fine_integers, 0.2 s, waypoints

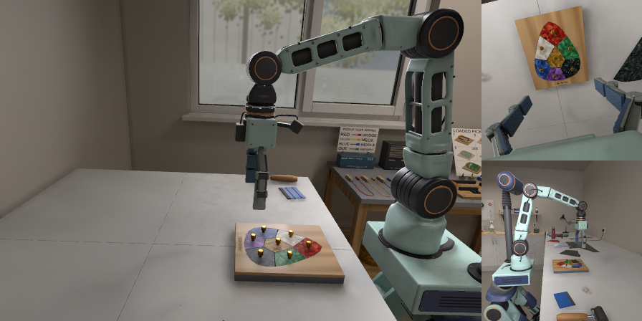R 449 39 163, 1 1 -100, -8 100 1, 138. Base. Camera 502 670 450, -3 -95 -31, -100 1 4
44924,3921,16307,-1211,31310,132,13763,0,0,0

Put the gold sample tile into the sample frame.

done
